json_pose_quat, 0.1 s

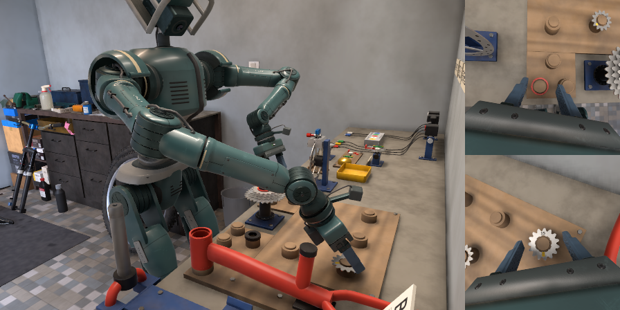R 655 -165 45, 42 36 -83, 64 -77 -1, 77. L 355 161 72, 44 -9 -90, -21 -98 0, 56. Base. Camera 777 -834 469, -50 82 -28, 86 51 -3
{"right": {"position": [0.655, -0.165, 0.045], "rotation": [0.104, -0.901, -0.324, -0.269], "gripper": 0.077}, "left": {"position": [0.355, 0.161, 0.072], "rotation": [0.022, 0.968, -0.101, 0.227], "gripper": 0.056}, "base": [0.000, 0.000, 0.000]}

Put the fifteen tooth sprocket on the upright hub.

{"right": {"position": [0.655, -0.165, 0.034]}}
